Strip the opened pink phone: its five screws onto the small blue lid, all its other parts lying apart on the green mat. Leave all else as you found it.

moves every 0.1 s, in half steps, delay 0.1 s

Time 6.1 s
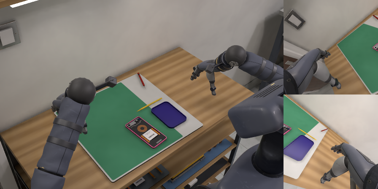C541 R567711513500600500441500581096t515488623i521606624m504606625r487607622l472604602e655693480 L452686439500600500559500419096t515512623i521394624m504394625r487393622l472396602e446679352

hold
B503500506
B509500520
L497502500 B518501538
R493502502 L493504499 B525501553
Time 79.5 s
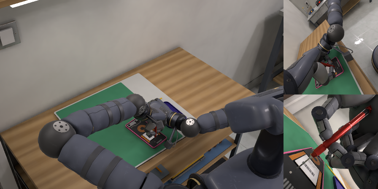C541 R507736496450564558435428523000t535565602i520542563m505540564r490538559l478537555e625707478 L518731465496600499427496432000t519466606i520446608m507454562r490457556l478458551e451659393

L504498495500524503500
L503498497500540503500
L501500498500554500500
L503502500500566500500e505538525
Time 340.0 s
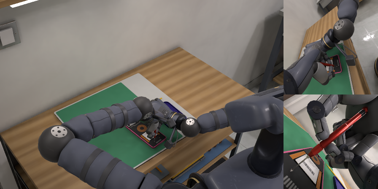C541 R506736496449564558435428522000t535565602i521542564m505540564r490538559l478538555e625707478 L517732464493600493451491414000t518464606i519443607m506455564r490457557l478458552e449664394

hold
L498502499500494500500
L498502499500486500500
L500502500500480500500
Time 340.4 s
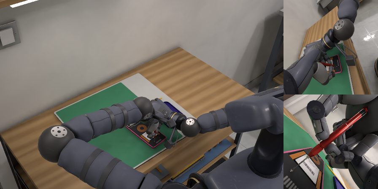C541 R507736496449564558435428522000t535565602i521542564m505540564r490538559l478538555e625707478 L517732464493600493452491413000t518464606i519443607m506455564r490457557l478458552e449664394

L500502500500474500500e506492508
L498502499499470502500
L498502499499470502500
L500502500500470500500
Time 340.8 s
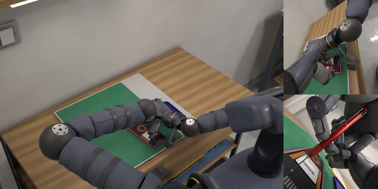C541 R507736496449564558435428522000t535565602i521542564m505540564r490538559l478538555e625707478 L517732463494600492469491405000t518464606i519443607m506455564r490457557l478458552e450662395

L500502500500470500500
L498502499500470500500
L500502497499470502500
L501502498499470502500
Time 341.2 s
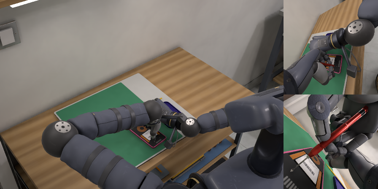C541 R506736496449564558435428522000t535565602i521542564m505540564r490538559l478538555e625707478 L517732463497600491491491401000t518464606i519443607m506455564r490457557l478458552e452662397

L500502500500470500500e512494517
L498502499500470500500
L501502498499470502500
L501502498499470502500
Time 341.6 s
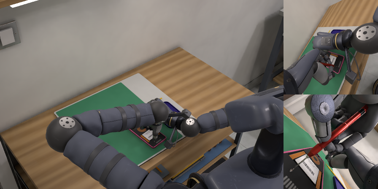C541 R507736496449564558435428522000t535565602i521542564m505540564r490538559l478538555e625707478 L517732463499600491514491401000t518464606i519443607m506455564r490457557l478458552e454661401

L500502500499470502500
L500502500500470500500
L501502498500470500500e517494520
L501502498499470502500t502495498i500503499
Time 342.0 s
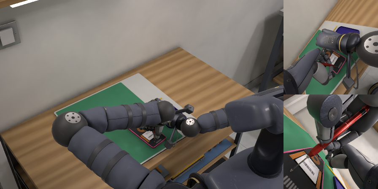C541 R507736496449564558435428522000t535565602i521542564m505540564r490538559l478538555e625707478 L517732463501600490536491407000t518464606i519443607m506455564r490457557l478458552e457661405

L501502498499470502500
L500502500500470500500
L500502500500470500500
L501502498499470502500
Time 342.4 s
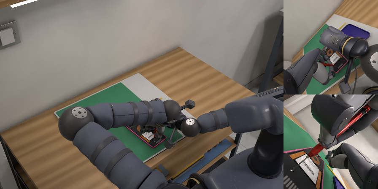C541 R507736496449564558435428522000t535565602i521542564m505540564r490538559l478538555e625707478 L517732463503600491556491417000t518464606i519443607m506455564r490457557l478458552e460661409

L501502498499472502500
L501502498498470499500
L501502498498470499500e519498518
L501502498500470500500
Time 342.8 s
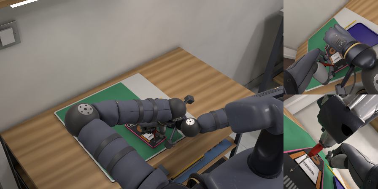C541 R507736496449564558435428522000t535565602i521542564m505540564r490538559l478538555e625707478 L517732462505600492572491432000t519464606i519443607m506455564r490457557l478458552e464661413

L503502500499470502500
L502502501499470502500
L500502500500470500500
L501502498498470499500
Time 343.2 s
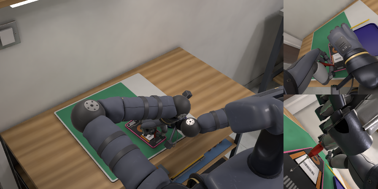C541 R507736496449564558435428522000t535565602i521542564m505540564r490538559l478538555e625707478 L517732462506600493586491450000t519464606i519443607m506455564r490457557l478458552e467661417

L501502498498470499500
L503502500500470500500e518500515
L503502500499470502500e520486514
L501502498497470500500e525478513
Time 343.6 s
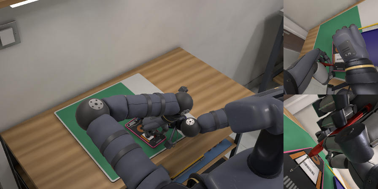C541 R506736496449564558435428522000t535565602i521542564m505540564r490538559l478538555e625707478 L518732462508600495595491470000t519464606i519443608m506455564r490457557l478458552e470662419

L500502500498470499500
L503502500500472500500e518486510
L501502498500472500500e524478509
L500502500500478500500
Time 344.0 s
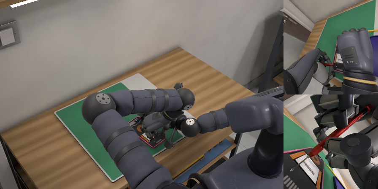C541 R506736496449564558435428522000t535565602i521542564m505540564r490538559l478538555e625707478 L518732462509600497599491492000t519464606i519443607m506455564r490457557l478458552e474658422

L502502501498484499500t500495498
hold
L500502500
hold
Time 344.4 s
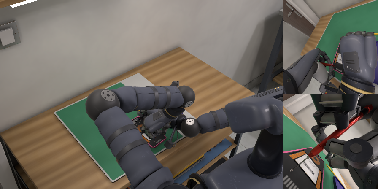C541 R507736496449564558435428522000t535565602i521542564m505540564r490538559l478538555e625707478 L518732462510599498599490505000t518464606i519443608m506455564r490457557l478458552e477656422

hold
hold
hold
hold
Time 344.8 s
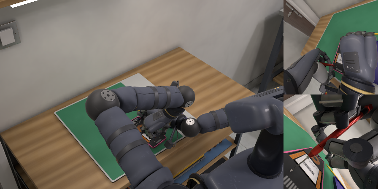C541 R507736496449564558435428522000t535565602i521542564m505540564r490538559l478538555e625707478 L518732462510599498599490505000t518464606i519443608m506455564r490457557l478458552e477656422

hold
L500498500
L500494500500502500500
L499492502498514499500
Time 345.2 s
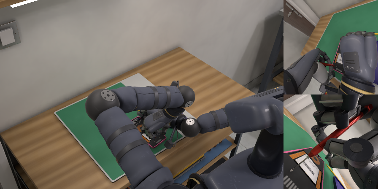C541 R507736496449564558435428522000t535565602i521542564m505540564r490538559l478538555e625707478 L518732462510599498599490505000t518464606i518443608m506455564r490457557l478458552e476656422

L499492502498532499500
L497494500498552499500e480486481
L497496500500570500500
L499498502500584500500
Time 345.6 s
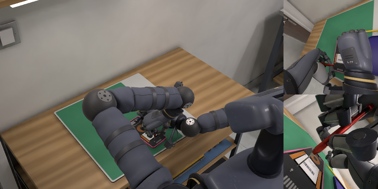C541 R507736496449564558435428522000t535565602i521542564m505540564r490538559l478538555e625707478 L518730462510599494598489482000t518464606i518443608m506455564r490457557l478458552e474655420

L499498502500592500500e455494457
L499498502500596500500
L499498502500596500500e448500444
L499500502500596500500
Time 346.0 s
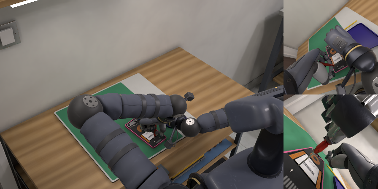C541 R507736496449564558435428522000t535565602i521542564m505540564r490538559l478538555e625707478 L517730463504599489565489425000t518464606i518443608m506455564r490457557l478458552e465654411

L500500503501598498500e450512441
L500500503501598498500
L502500501500596500500
L502500501500588500500e480504468
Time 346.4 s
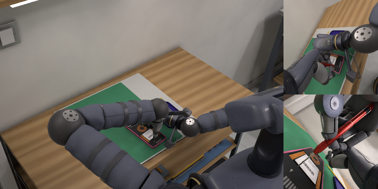C541 R506736496449564558435428522000t535565602i521542564m505540564r490538559l478538555e625707478 L517730463496599490498490401000t518464606i518443608m506455564r490457557l478458552e455656399

L500500503501580498500
L500498503501578498500
L502500501498578499500e489544501
L503500503500580500500e490578512
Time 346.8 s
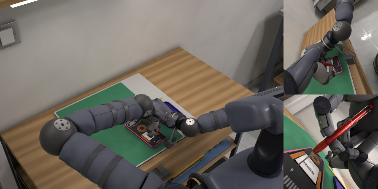C541 R507736496449564558435428522000t535565602i521542564m505540564r490538559l478538555e625707478 L517730464491599494439490421000t518464606i518443608m506455564r490457557l478458552e451658394

L502502501500586500500t499495498i501504498
L500502500500592500500
L503498500500586500500
L504500498500572500500
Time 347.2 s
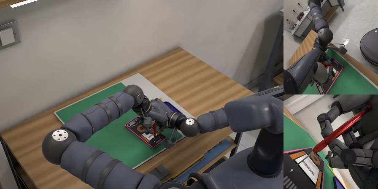C541 R506736496449564558435428522000t535565602i521542564m505540564r490538559l478538555e625707478 L517730464489599500404490473000t517464607i519443608m506455564r490457557l478458552e451672398

L503500500500554500500t500496498i500503498
L501502498500536500500m500500501r499500501
L500502500l500501501
L500504500500500500500m500500502r500501502
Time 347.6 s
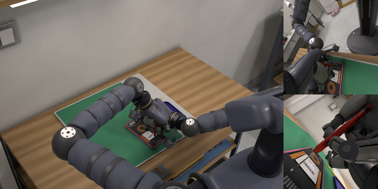C541 R506736496449564558435428522000t535565602i521542564m505540564r490538559l478538555e625707478 L518730464491599505402490514000t517463607i518443608m506455564r490457557l478458552e454676405

L500504500502494501500l500501501
L500502500500492500500
L500500500500494500500
L500502500500494500500
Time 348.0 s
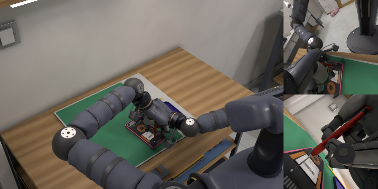C541 R506736496449564558435428522000t535565602i521542564m505540564r490538559l478538555e625707478 L518731464490599505401490512000t517463607i518443608m506455565r490458559l478460553e454676404

hold
L501500498500496500500
hold
L500500500
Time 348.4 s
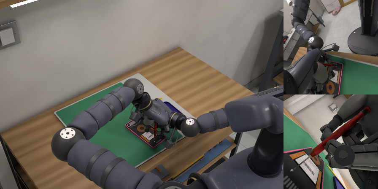C541 R506736496449564558435428522000t535565602i521542564m505540564r490538559l478538555e625707478 L518731464490599504401490509000t517463607i518443608m506455565r490458559l478460553e454676404

hold
hold
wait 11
L500500500500498500500
L498502499
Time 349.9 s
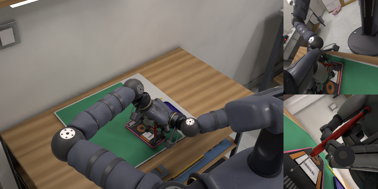C541 R506736496449564558435428522000t535565602i521542564m505540564r490538559l478538555e625707478 L518731464490599504401490508000t517463607i518443608m506455565r490458559l478460553e454676404

L498502499500498500500
L500502500500496500500
L500502500
L500502500500498500500
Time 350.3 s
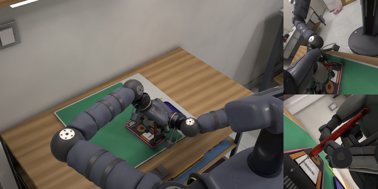C541 R506736496449564558435428522000t535565602i521542564m505540564r490538559l478538555e625707478 L518732464490599504401490506000t517463607i518443608m506455565r490458559l478460553e453676403

hold
hold
hold
Lt502496498
Lt502495498r500499499
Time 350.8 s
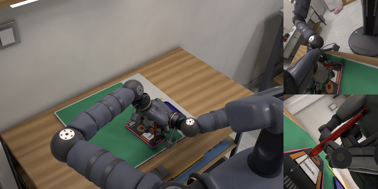C541 R507736496449564558435428522000t535565602i521542564m505540564r490538559l478538555e625707478 L518732464490599504401490505000t517463606i518443607m506455565r490458559l478460553e453676403

Lt502495497m500500499l501499499
Lt501495497r500499498
Lm500500498
hold
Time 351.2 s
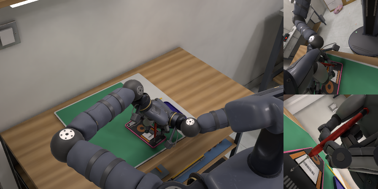C541 R507736496449564558435428522000t535565602i521542564m505540564r490538559l478538555e625707478 L518732464490599504401490505000t518463606i519443607m506455565r490457558l479459552e453676403

hold
hold
L500502500500498500500
hold
L497500500500498500500
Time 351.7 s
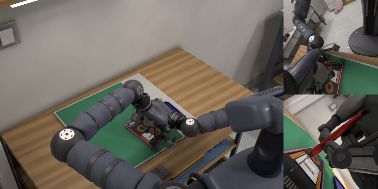C541 R507736496449564558435428522000t535565602i521542564m505540564r490538559l478538555e625707478 L518732464490599504401490505000t518463606i519443607m506455564r490457557l479459552e453676403

hold
hold
hold
hold
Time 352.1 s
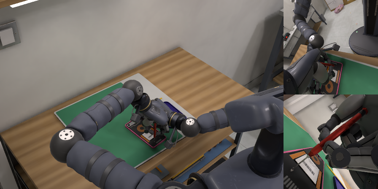C541 R506736496449564558435428522000t535565602i521542564m505540564r490538559l478538555e625707478 L517732464490599504401490504000t518463606i518443607m506455564r490457557l479459552e453676403

hold
hold
hold
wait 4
L503500500500498500500
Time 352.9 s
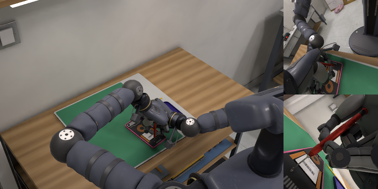C541 R507736496449564558435428522000t535565602i521542564m505540564r490538559l478538555e625707478 L517732464490599504401490504000t518463606i518443607m506455564r490457557l479459552e453676403

hold
hold
hold
hold
hold
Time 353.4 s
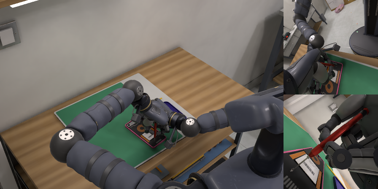C541 R506736496449564558435428522000t535565602i521542564m505540564r490538559l478538555e625707478 L518732464490599504401490503000t518463606i518443607m506455564r490457557l479459552e453676403

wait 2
L500502500500498500500
hold
L498500499500498500500
hold
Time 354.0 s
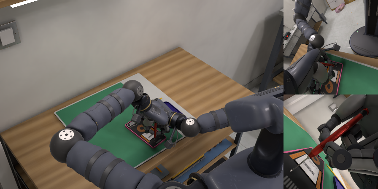C541 R507736496449564558435428522000t535565602i521542564m505540564r490538559l478538555e625707478 L518732464490599504401490502000t518463606i518443607m506455564r490457557l479459552e453676403

hold
hold
hold
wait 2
L500502500500498500500
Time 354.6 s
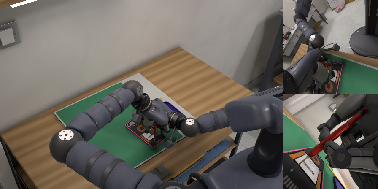C541 R507736496449564558435428522000t535565602i521542564m505540564r490538559l478538555e625707478 L518732464490599504401490502000t518463606i518443607m506455564r490457557l479459552e453676403

hold
L500500500500498500500
hold
hold
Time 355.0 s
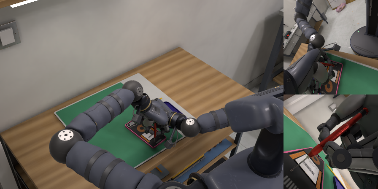C541 R507736496449564558435428522000t535565602i521542564m505540564r490538559l478538555e625707478 L518732464490599504401490500000t518463606i518443607m506455564r490457557l479459552e453676402

hold
Lt500496498
hold
hold
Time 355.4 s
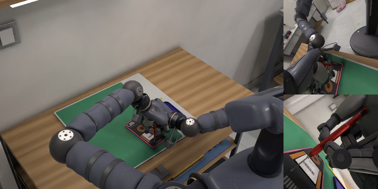C541 R506736496449564558435428522000t535565602i521542564m505540564r490538559l478538555e625707478 L518732464490599504401490500000t518463606i518443607m506455564r490457557l479459552e453676402

L500502500500496500500
L500502500500492500500
L500502500500490500500
L500502500500488500500
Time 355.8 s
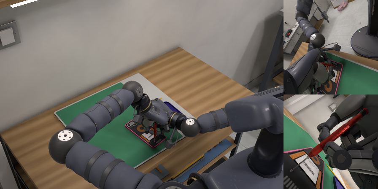C541 R507736496449564558435428522000t535565602i521542564m505540564r490538559l478538555e625707478 L518732464490599503401490496000t518463606i519443607m506455563r490457557l479459552e453676402

L498502499500482500500e495488491
L498502499500478500500
L498502499500476500500
L500502500500474500500
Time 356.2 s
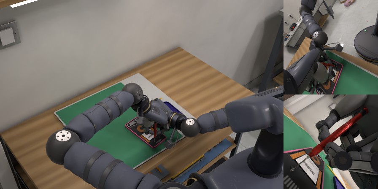C541 R507736496449564558435428522000t535565602i521542564m505540564r490538559l478538555e625707478 L517732464489599502402490483000t518463606i519443607m506455563r490457557l479459552e451674400

L500502500500472500500
L498502499500472500500
L498502499500472500500
L500502500500472500500
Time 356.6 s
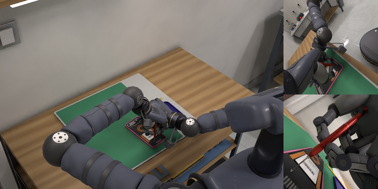C541 R507736496449564558435428522000t535565602i521542564m505540564r490538559l478538555e625707478 L517732464489599500408490463000t518463606i519443607m506455563r490457557l479459552e450673397

L500502500500472500500
L498502499500472500500
L498502499500472500500e499484494
L498502499500472500500
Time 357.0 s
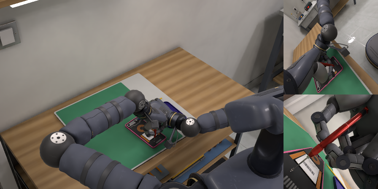C541 R507736496449564558435428522000t535565602i521542564m505540564r490538559l478538555e625707478 L517732464490599497418490444000t518463606i519443607m506455563r490457557l479459552e449671395

L498502499500472500500
L500502500500472500500
L500502500500472500500
L498502499499472502500
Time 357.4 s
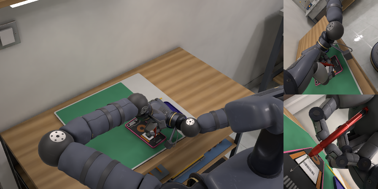C541 R507736496449564558435428522000t535565602i521542564m505540564r490538559l478538555e625707478 L517732464491599495431490428000t518463606i519443607m506455563r490457557l479459552e449668394

L498502499499472502500
L500502500500474500500e505490504
L500502500500480500500
L500502500500486500500
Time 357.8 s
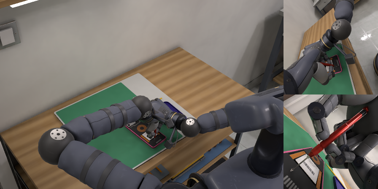C541 R507736496449564558435428522000t535565602i521542564m505540564r490538559l478538555e625707478 L517732464492599493447490416000t518463606i519443607m506455563r490457557l479459552e449666394

hold
hold
hold
L500502500500494500500
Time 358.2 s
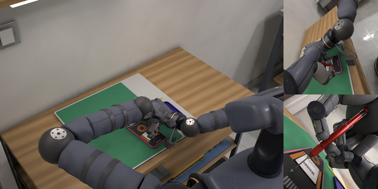C541 R506736496449564558435428522000t535565602i521542564m505540564r490538559l478538555e625707478 L517732464492599493450490414000t518463606i519443607m506455563r490457557l479459552e449666394

L500502500500486500500
L498502499500480500500
L498502499499474502500
L501502498499470502500
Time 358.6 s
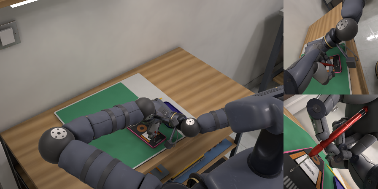C541 R507736496449564558435428522000t535565602i521542564m505540564r490538559l478538555e625707478 L517732464493599492461490408000t518463606i519443607m506455563r490457557l479459552e449666394

L500502500500470500500e508494512
L498502499500470500500
L500502497500470500500
L501502498499470502500
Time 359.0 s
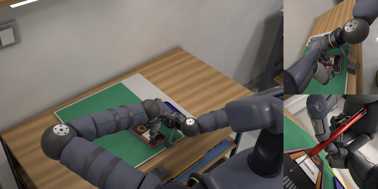C541 R507736496449564558435428522000t535565602i521542564m505540564r490538559l478538555e625707478 L517732463495599491483490402000t518463606i519443607m506455563r490457557l479459552e451664396

L500502500499470502500
L500502500500470500500
L501502498500470500500e514490517
L500502497499470502500
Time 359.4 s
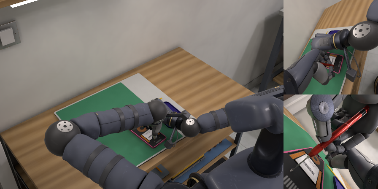C541 R507736496449564558435428522000t535565602i521542564m505540564r490538559l478538555e625707478 L517732463498599490505490401000t518464606i519443607m506455563r490457557l479459552e452664399

L501502498499470502500
L500502500500470500500
L498502499500470500500
L501502498499470502500
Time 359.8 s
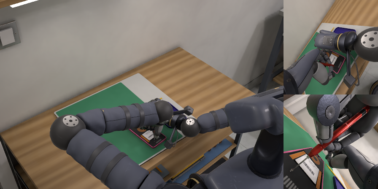C541 R507736496449564558435428522000t535565602i521542564m505540564r490538559l478538555e625707478 L517732463500599489527490404000t518464606i519443607m506455563r490457557l479459552e455663403

L501502498499470502500
L501502498500470500500
L500502500500470500500
R500500500 L500502500499470502500
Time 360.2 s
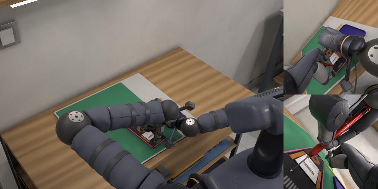C541 R507736496449564558435428522000t535565602i521542564m505540564r490538559l478538555e625707478 L517732463502599490548490413000t518464606i519443607m506455563r490457557l479459552e458663407

L501502498499470502500
L501502498500470500500
L500502500500470500500e516496518
L501502498498470499500
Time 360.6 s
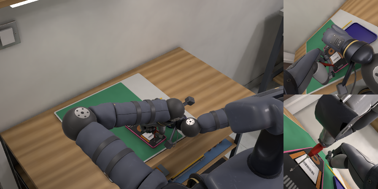C541 R507736496449564558435428522000t535565602i521542564m505540564r490538559l478538555e625707478 L517732462504599491567490426000t518464606i519443607m506455563r490457557l479459552e462663411

L501502498498470499500
L501502498499472502500t500495498
L500502500499472502500
L501502498500470500500
